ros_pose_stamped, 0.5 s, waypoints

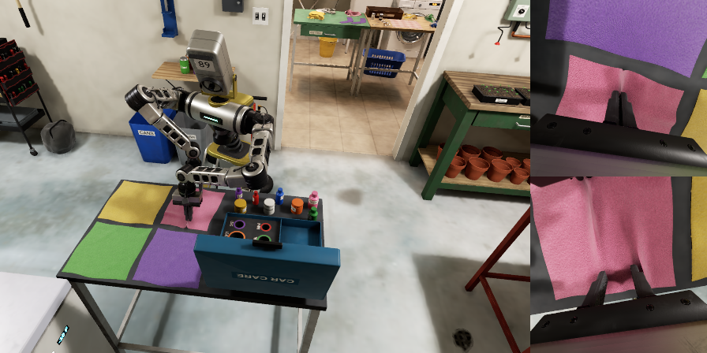R 283 7 16, 19 8 -98, 38 -93 0, 42. L 421 80 15, 20 8 -98, 38 -93 0, 2. Base. Camera 1102 760 1040, -68 -33 -65, -47 88 4
right_pose: {position: {x: 0.2828, y: 0.0074, z: 0.0158}, orientation: {x: -0.976, y: -0.191, z: -0.101, w: 0.022}}
right_gripper: {position: 0.0416}
left_pose: {position: {x: 0.4215, y: 0.0797, z: 0.0150}, orientation: {x: -0.976, y: -0.191, z: -0.104, w: 0.020}}
left_gripper: {position: 0.0021}
base: {forward: 0.0000, left: 0.0000, turn_left: 0.000}

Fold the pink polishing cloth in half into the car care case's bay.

right_pose: {position: {x: 0.2782, y: 0.0195, z: 0.0254}, orientation: {x: -0.976, y: -0.192, z: -0.101, w: 0.022}}
right_gripper: {position: 0.0357}
left_pose: {position: {x: 0.4222, y: 0.0783, z: 0.0120}, orientation: {x: -0.976, y: -0.191, z: -0.104, w: 0.018}}
left_gripper: {position: 0.0000}
base: {forward: -0.0001, left: 0.0000, turn_left: 0.000}
